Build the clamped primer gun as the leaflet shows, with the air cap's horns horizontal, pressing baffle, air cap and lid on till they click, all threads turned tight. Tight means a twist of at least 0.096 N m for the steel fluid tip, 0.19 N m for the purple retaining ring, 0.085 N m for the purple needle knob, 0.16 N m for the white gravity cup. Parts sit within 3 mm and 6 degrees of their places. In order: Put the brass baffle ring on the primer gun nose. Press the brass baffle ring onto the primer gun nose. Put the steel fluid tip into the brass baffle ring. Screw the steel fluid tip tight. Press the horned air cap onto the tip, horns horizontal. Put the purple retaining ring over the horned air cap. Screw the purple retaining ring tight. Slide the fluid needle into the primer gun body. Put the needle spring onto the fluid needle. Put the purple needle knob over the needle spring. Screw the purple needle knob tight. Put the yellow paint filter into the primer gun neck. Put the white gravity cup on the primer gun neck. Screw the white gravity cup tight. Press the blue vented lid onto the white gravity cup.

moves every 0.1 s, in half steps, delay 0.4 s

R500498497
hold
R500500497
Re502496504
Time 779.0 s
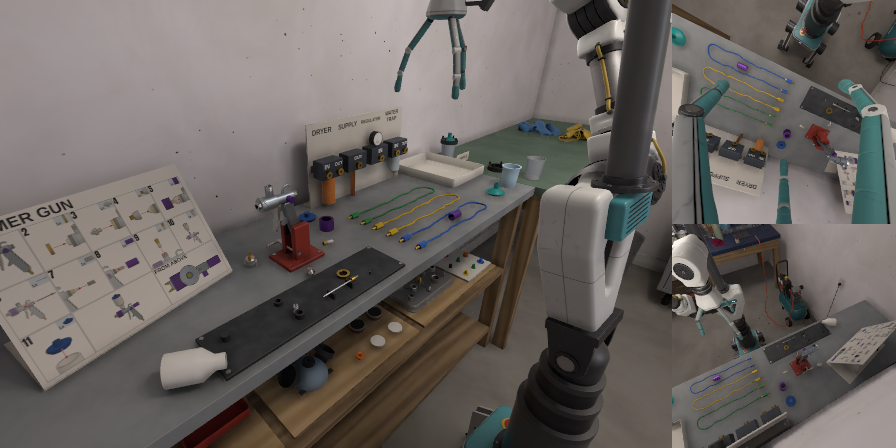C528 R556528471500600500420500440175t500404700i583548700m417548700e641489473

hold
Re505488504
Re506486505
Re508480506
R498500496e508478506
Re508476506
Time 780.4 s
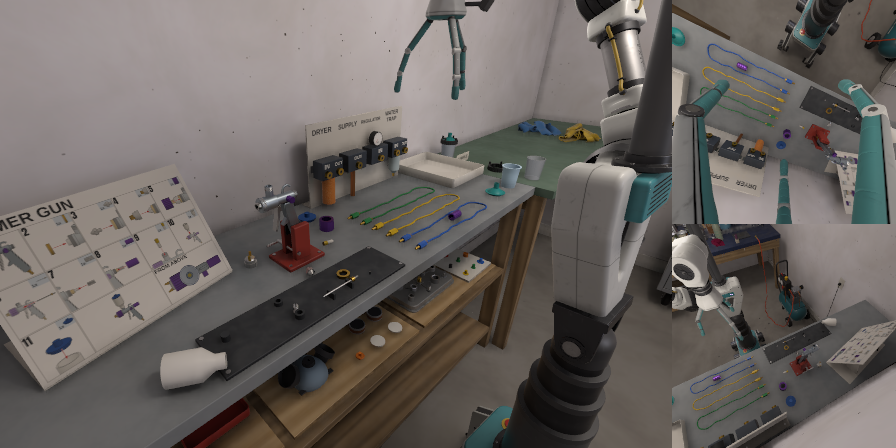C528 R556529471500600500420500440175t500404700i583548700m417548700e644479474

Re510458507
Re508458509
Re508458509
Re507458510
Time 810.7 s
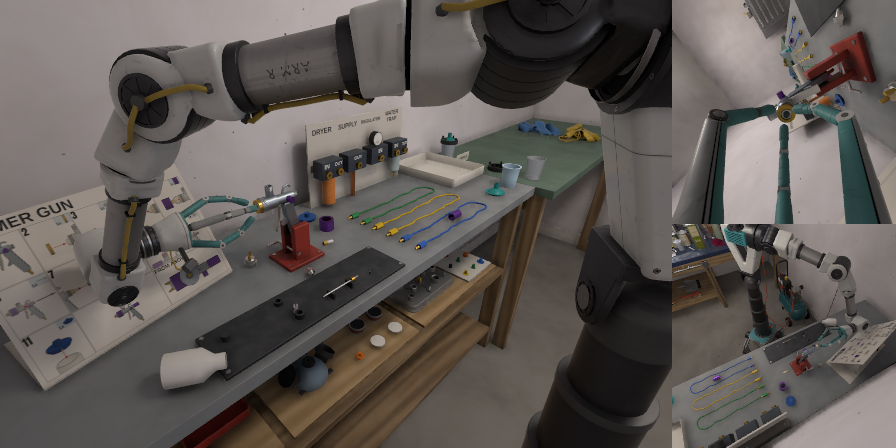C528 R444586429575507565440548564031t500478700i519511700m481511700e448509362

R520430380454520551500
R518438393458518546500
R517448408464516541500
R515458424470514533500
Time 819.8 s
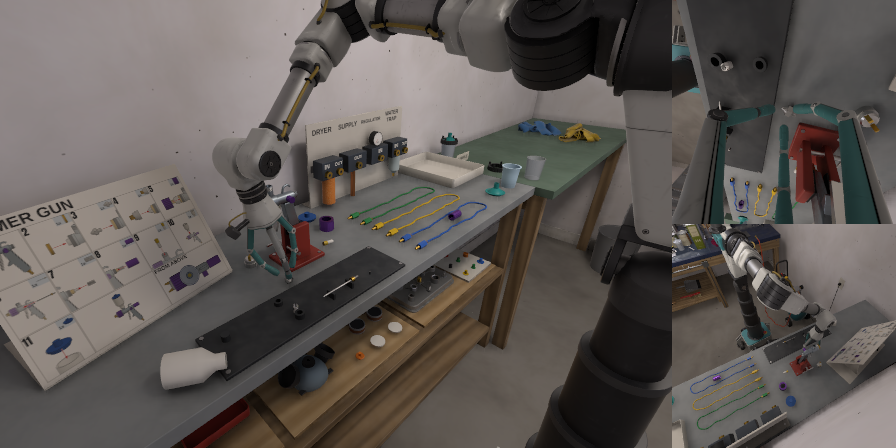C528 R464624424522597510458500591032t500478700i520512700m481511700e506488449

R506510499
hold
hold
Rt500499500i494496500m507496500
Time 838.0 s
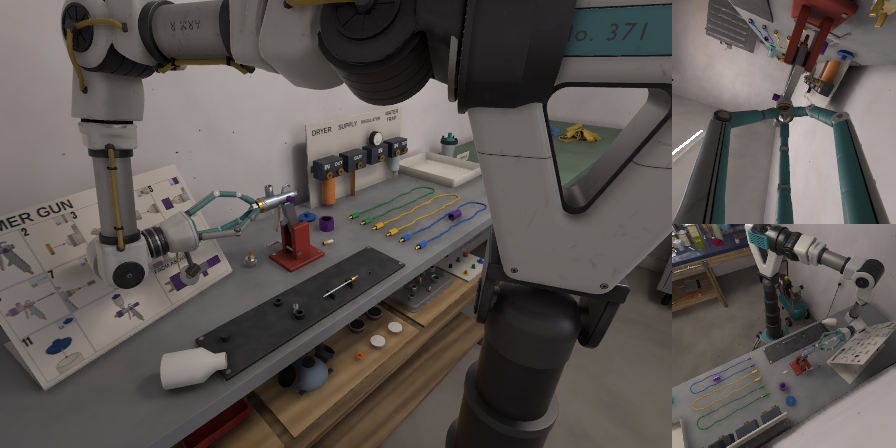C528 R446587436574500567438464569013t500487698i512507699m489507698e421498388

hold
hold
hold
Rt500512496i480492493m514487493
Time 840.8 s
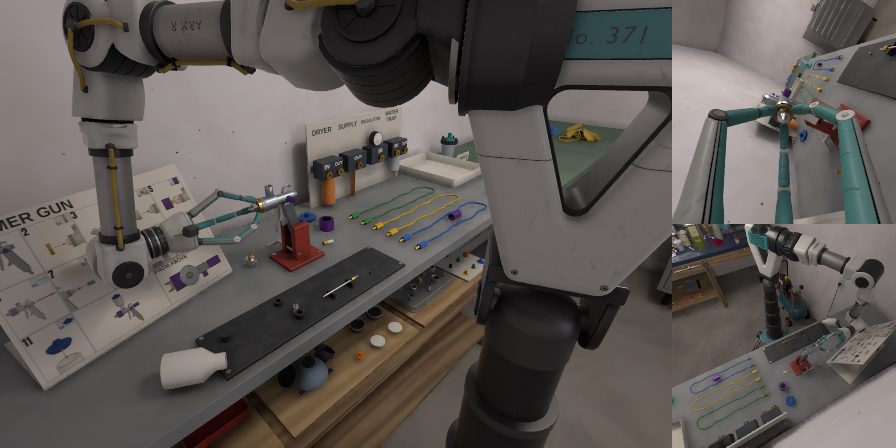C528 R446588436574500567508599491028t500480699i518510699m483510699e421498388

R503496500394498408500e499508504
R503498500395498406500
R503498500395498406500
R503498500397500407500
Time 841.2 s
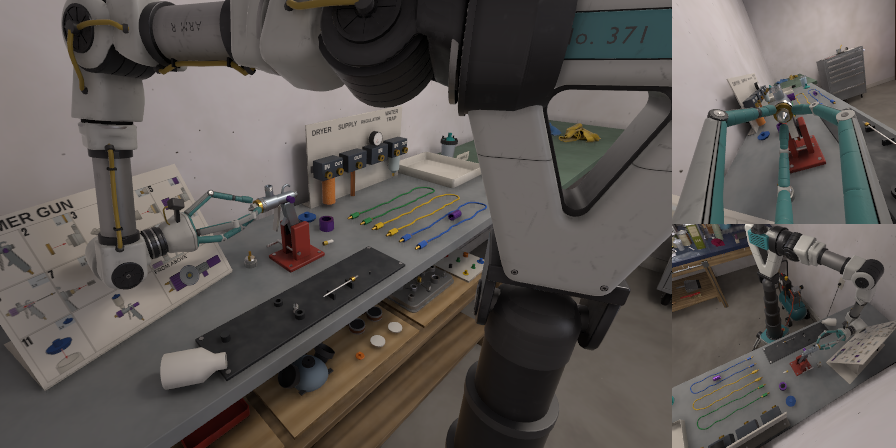C528 R446588435574500567552563442028t500480699i518510699m483510699e421498388

R503498500397500407500
R503498500394500408500
R504496498401500413500
R504496498427500435500
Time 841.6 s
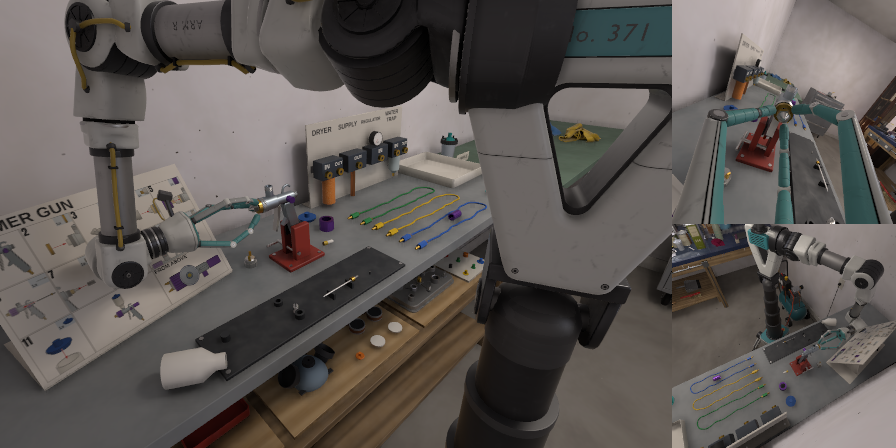C528 R446588436574500567567490426028t500480699i518510699m483510699e421498389

hold
hold
hold
hold
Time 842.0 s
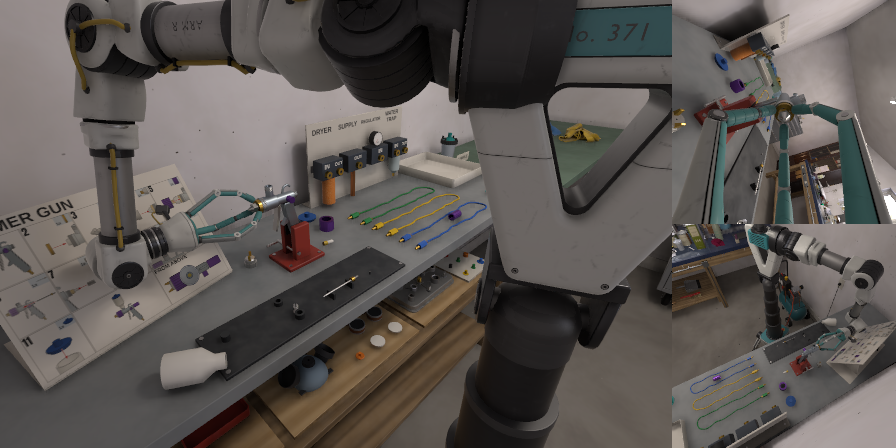C528 R446588435574500567544425451028t500480699i518510699m483510699e421498389

hold
R502498501505500506500t500505500i496498500m504497500
R502498501513500512500t500510500i491495500m508495500
R502498501531500528500t500502499i497498499m504498499
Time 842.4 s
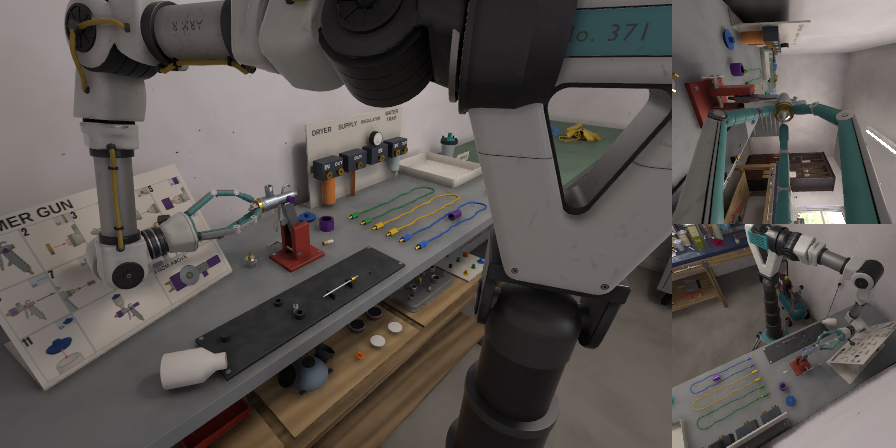C528 R446588435574500567536415461028t500480699i518510699m483510699e421498389

R503496500549500545500t500507497i490494496m511494496
R503496500572500564500t500512495i483491493m516490493
R503498500590500580500t500514496i482491493m518489493
R503498500603500593500t500510497i486494495m513492495e498510499
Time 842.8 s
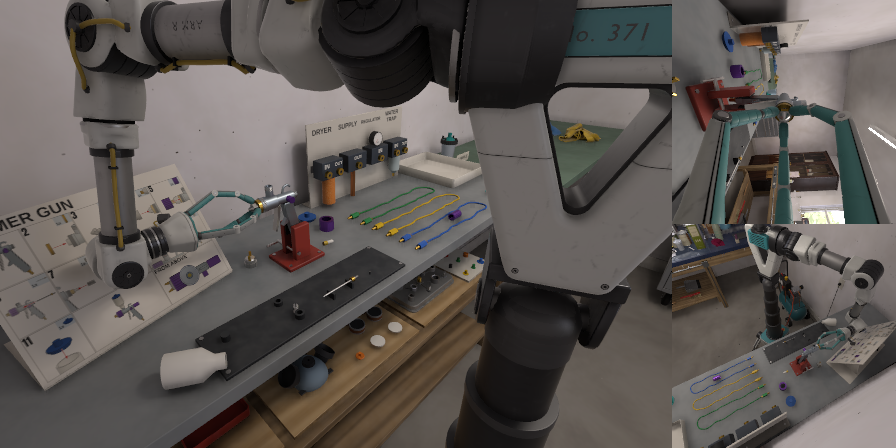C528 R446588436574500567541420455017t500485699i514507699m488507699e421498389

R503498500609500597500
R503498500611500599500m513491495
R503496500611502599500
R504496498611502599500t500511496i484493494m515490493
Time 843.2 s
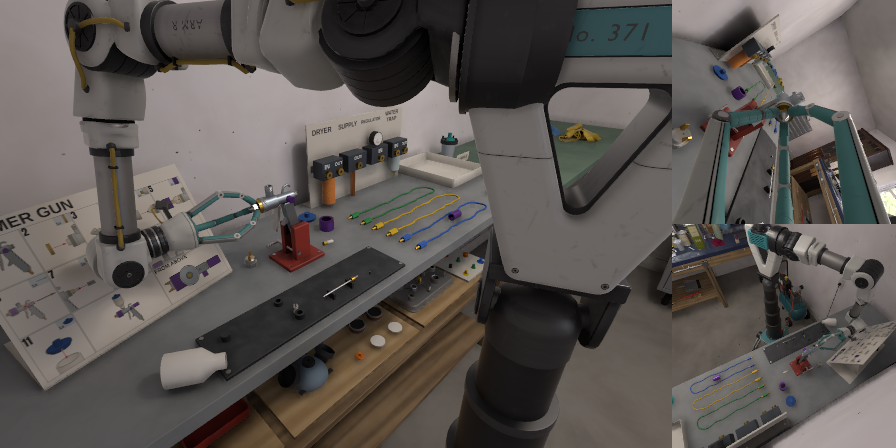C528 R446588436574500567564468430014t500487698i513506698m489507698e421498388

R504498498613500600500t500509497i486494495m513491494
R504498498613500600500
R504498498613500600500
R504496498611500599500t500512496i484493494m515491493
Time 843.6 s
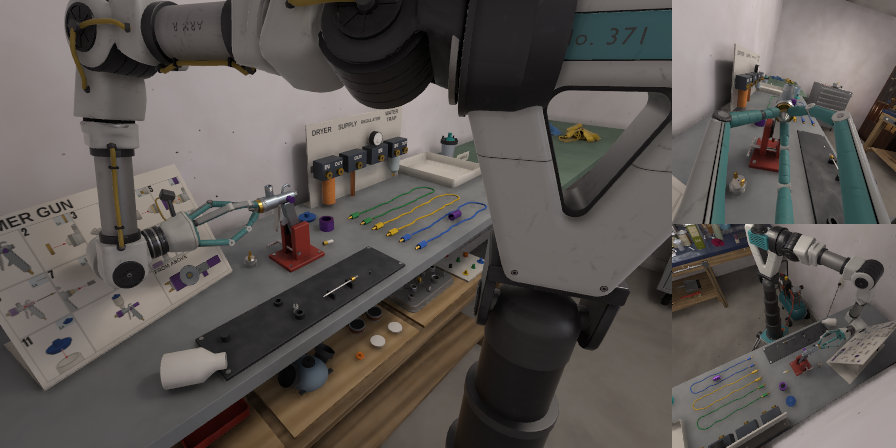C528 R446588436574500567559547435014t500486698i512506698m489507699e421498389

R504498498611500599500t500511497i486494495m514491494
R504498498611500599500t500512496i483492494m517490493
R504498498611500601500t500510497i486493495m515491494e499508502
R504498498611500601500t500512496i484492494m517490493
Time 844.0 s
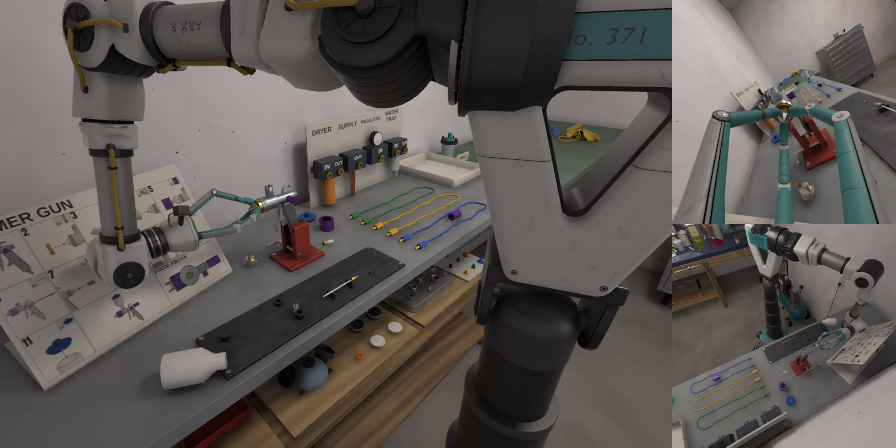C528 R446588436574500567517597481014t500486698i512506698m489507698e421498388

R504498498611500601500t500514496i482491493m519488492
R503498500610500600500t500515495i481490492m520487491
R503498500611502599500
R503498500611502599500
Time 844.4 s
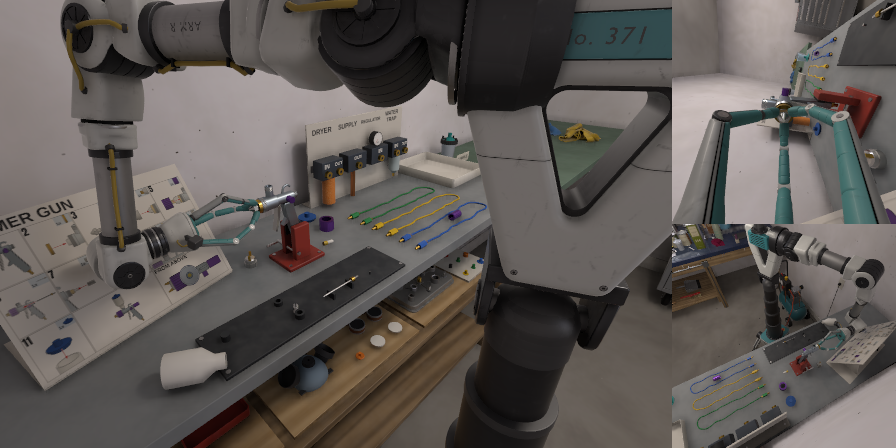C528 R446588436574500567464584540014t500487698i512506698m489507698e421498388

R504498498613500600500t500511496i484492494m517489493
R504498498613500600500t500509497i487494495m514491494
R504498498613500600500t500511496i485493494m516490493
R503498500610500600500t500512496i482491493m518488492
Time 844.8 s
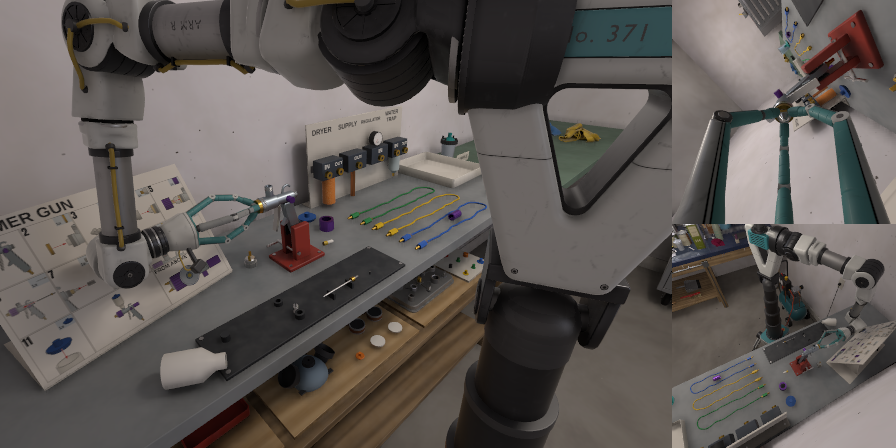C528 R446587436574500567434518573013t500487698i512506698m489507698e421498388

R503498500606500595500t500514495i479489491m520486491
R503498500585500577500
R503498500559500552500i479490491
R503498500531500528500t500508498i486494495m512490495
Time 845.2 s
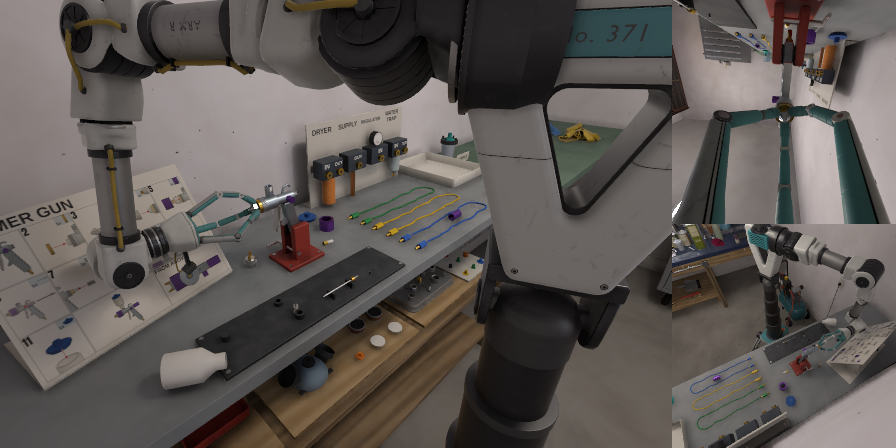C528 R446588436574500567446440559014t500487698i512506698m489508698e421498387

hold
Ri485494495
Rt500511496i483493493m515488493
Rt500512495i481492492m517487492
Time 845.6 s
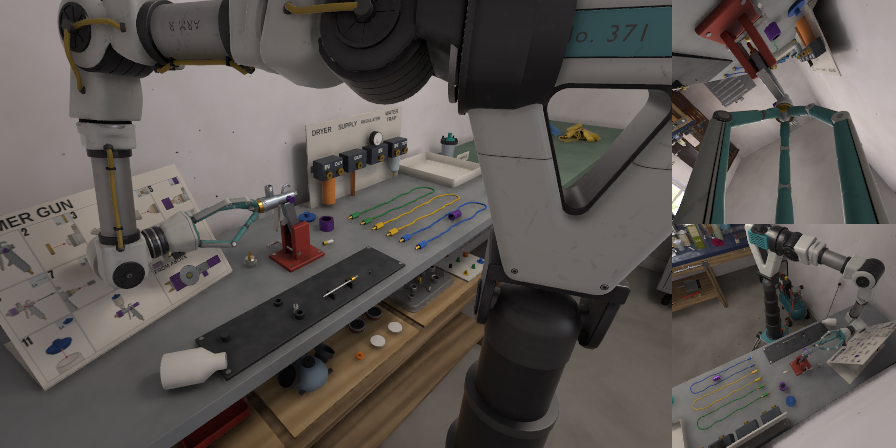C528 R446588436574500567474408529014t500487698i512506698m489508698e421498387

Rt500514495i479490491m519486491
R503498500497500498500t500507498i489495496m510493496
R503498500492500494500t500500501i500500501m500500501
R503498500480500483500t500499500i501500500m499501500
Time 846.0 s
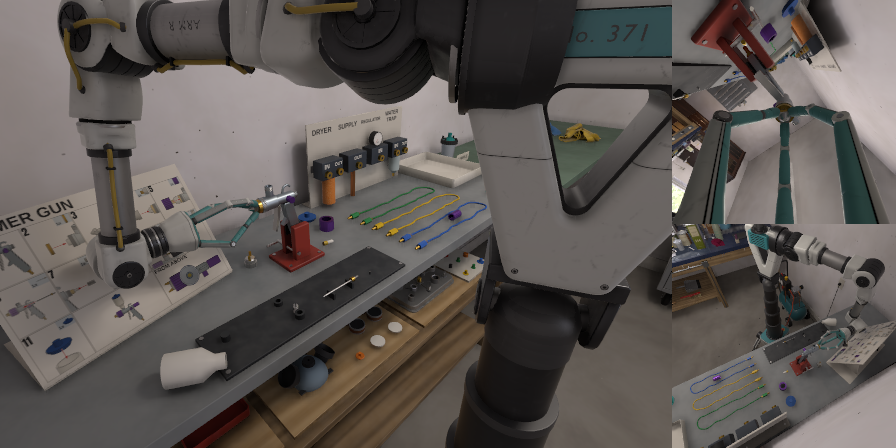C528 R446588436574500567475407528014t500487698i512506698m489508698e421498387

R503498500464500468500t500498500i502501500m499501500
R504496501443500449500t500498499m498501499
R503496500422500431500t500497500i502501500e499512504
R503496500407500417500t500498500i502500500m498502500
R503498500399500411500i503500500m499501500
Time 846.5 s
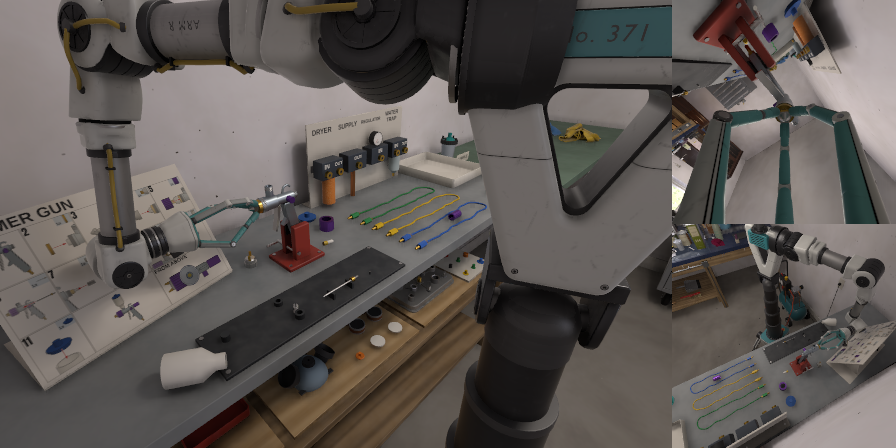C528 R446588436574500567470410533017t500486698i514508699m487509699e421498387

R503498500396500409500i501500500
R503498500394500408500t500499500m499500500
R502498497395500406500t500498501i501501501m498500501
R501498498395498406500t500497501
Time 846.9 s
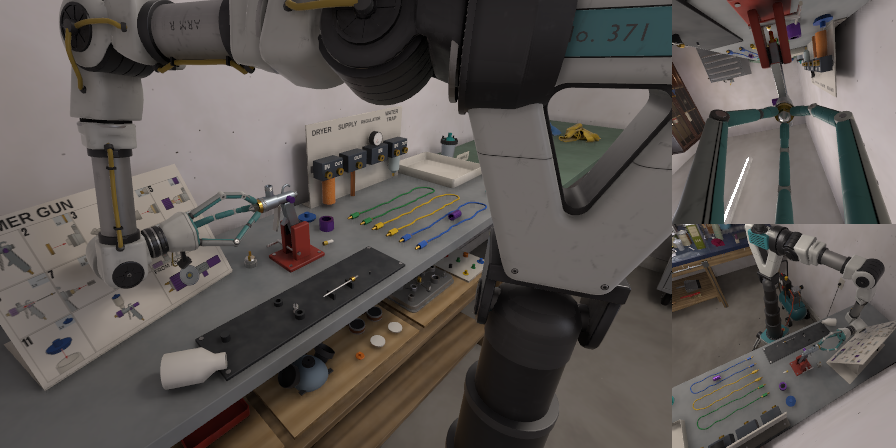C528 R446587436574500567443448564022t500483698i516509699m485510698e421498388

R501498498395498406500m498500501
R503498500394500408500
R503498500395500406500
R503498500395500406500
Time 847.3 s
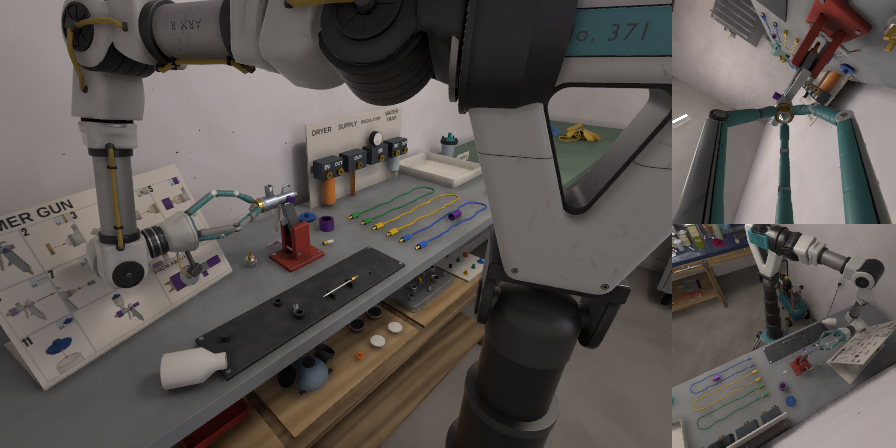C528 R446588436574500567435522572025t500482699i517509699m484510699e421498388

R503498500395500406500
R503496500395500406500
R503496500395500406500e500510503
R503496500395500406500
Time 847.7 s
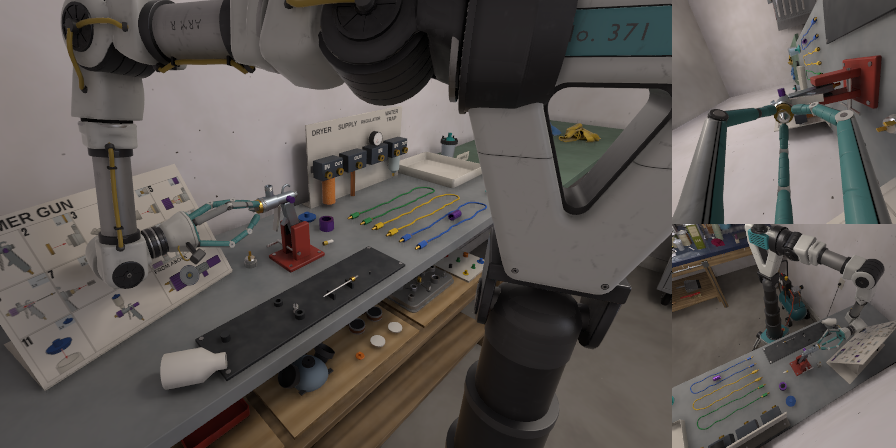C528 R446588436574500567464584540027t500480699i518510700m483510700e421498388

R501498498395500406500
R501498498395500406500
R502498497394500408500
R504498498394500408500
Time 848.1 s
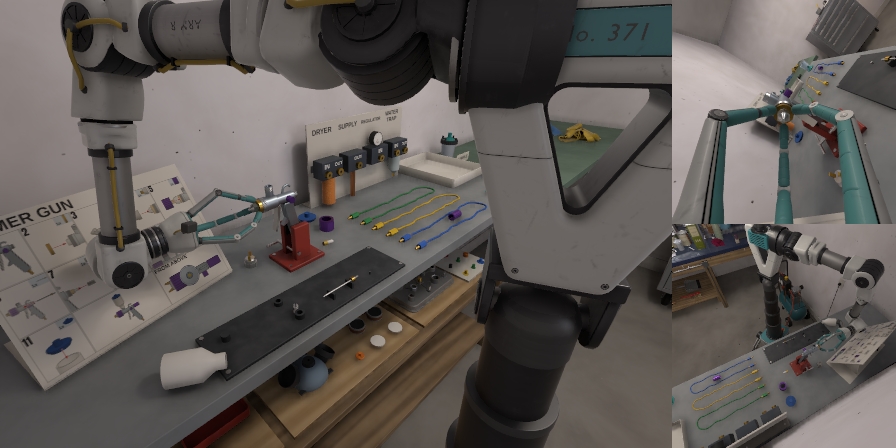C528 R446587436574500567514598485027t500480699i518510700m483510700e421498388

R503496500394500408500
R503496500395500406500
R503498500395500406500
R503498500395498406500
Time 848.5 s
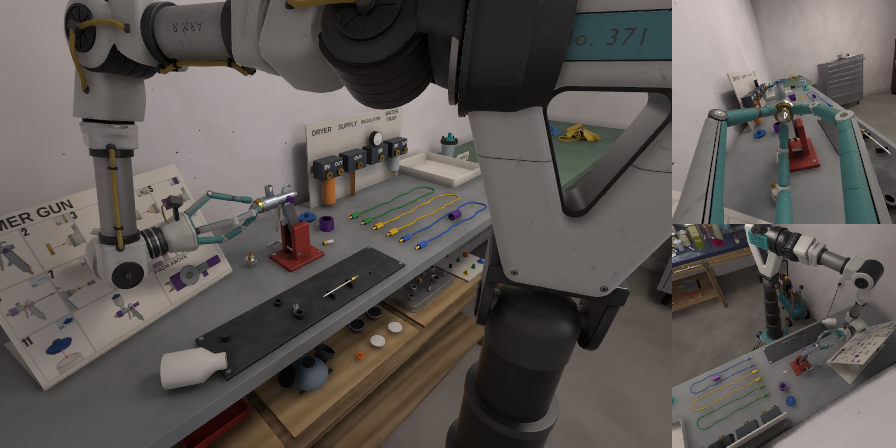C528 R446588435574500567556555438027t500480699i518510700m483510700e421498389

R503498500394498408500
R503498500394500408500
R503498500413500422500
R501498498443500449500
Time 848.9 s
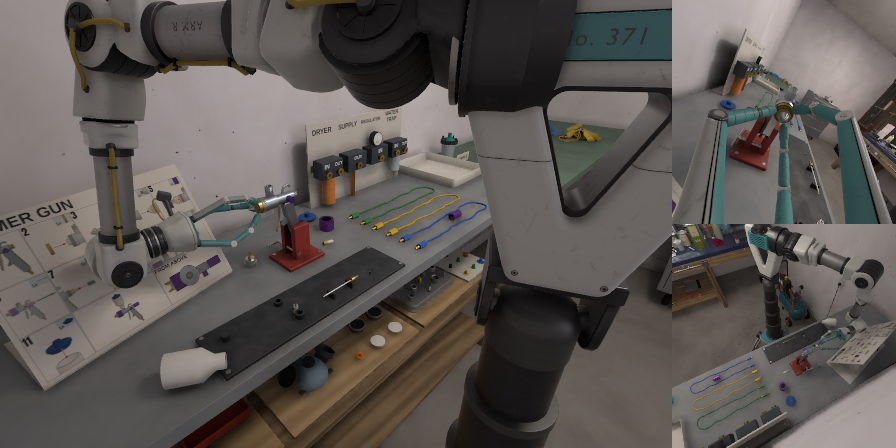C528 R446588435574500567566481427027t500480699i518510700m483510700e421498388

hold
hold
hold
hold
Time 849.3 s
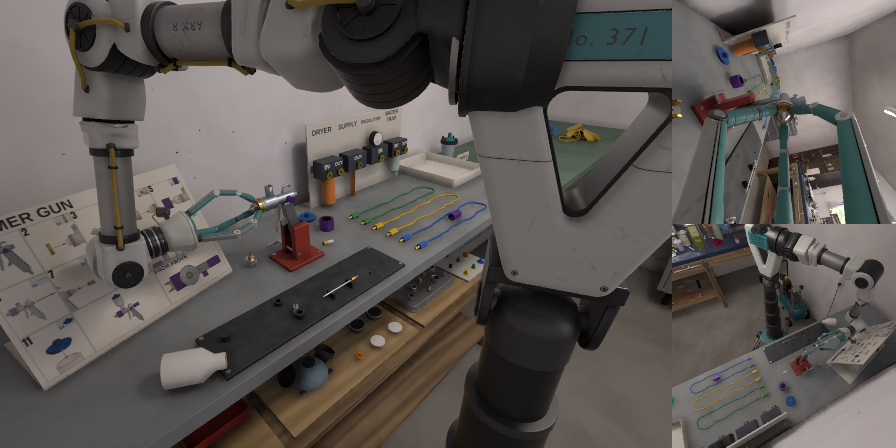C528 R446588436574500567541421455027t500480699i518510700m483510700e421498388

R503496500506500505500t500502500i497499500m502499500
R503496500515500514500t500507500i495498500m504498500
R503496500531500528500t500510500m504498500e499510502
R503496500549500545500t500504500i496497500m504498500
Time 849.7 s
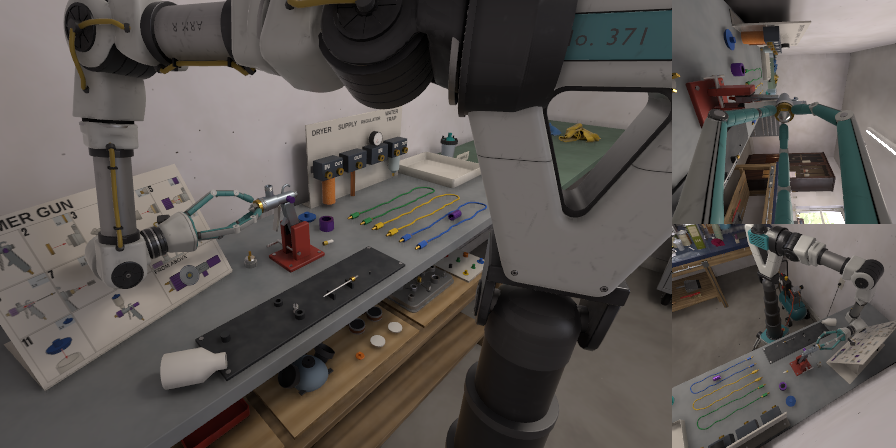C528 R446588435574500567536415461027t500480699i518510700m483510700e421498388

R504496501572500564500t500499500i496497500m504497500
R506496502591500581500i499500500m504497500
R504496501604500591500t500509498i491497497m507495497
R506498502609500597500t500517495i484493493m515491493
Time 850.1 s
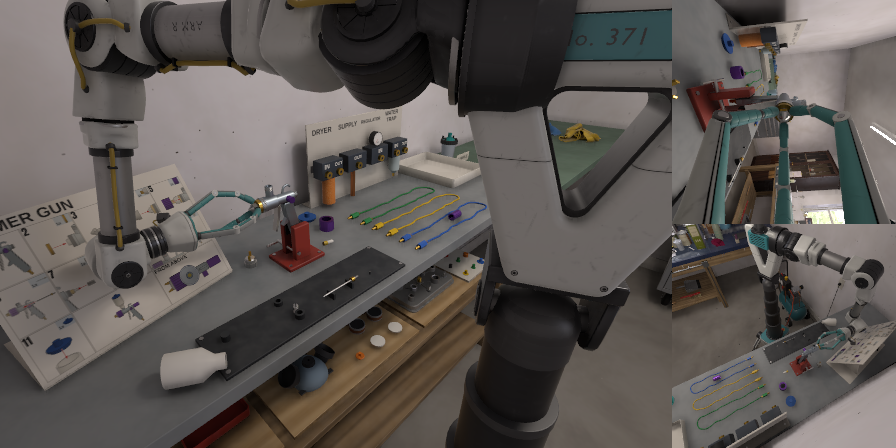C528 R446588435574500567543423453018t500486700i514508700m486508699e422498389

R506498502611500599500t500519494i480491492m518489492
R506498499611500599500t500514495i485492494m515490493
R506498499611500599500t500515495i483490493m517488493
R506498499611500599500t500517494i481489492m519487491
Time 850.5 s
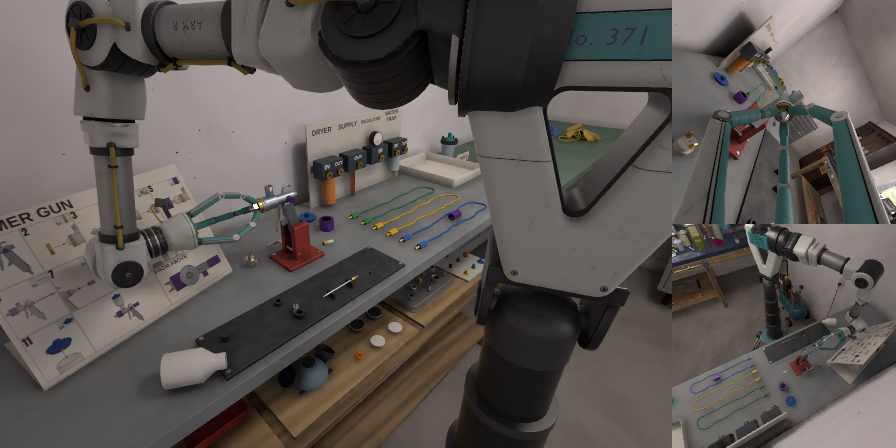C528 R446587436574500567566478428016t500486700i513507700m488507700e421498389

R506498499610500600500t500518493i478488491m521486490
R506498499611500601500e497510500
R506498499611500601500
R506498499611500601500i479489491
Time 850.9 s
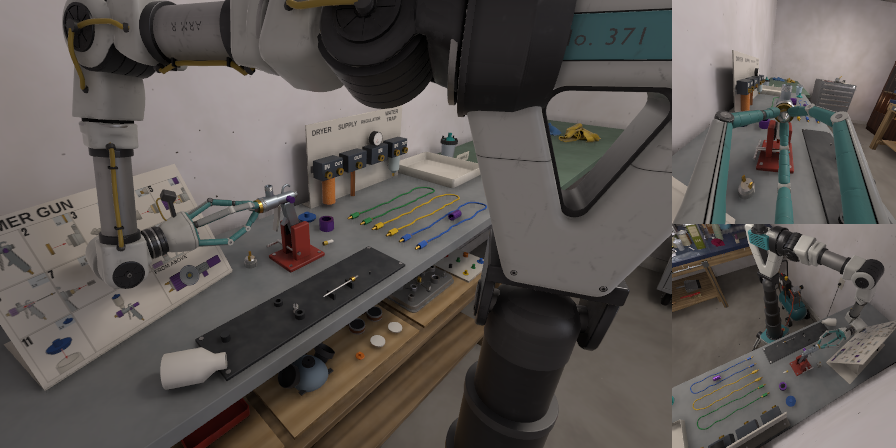C528 R446587436574500568556556439014t500487699i512506699m488507699e421498388

R504498501610500600500
R504498501611500599500
R504498501611502599500
R504498501613500600500
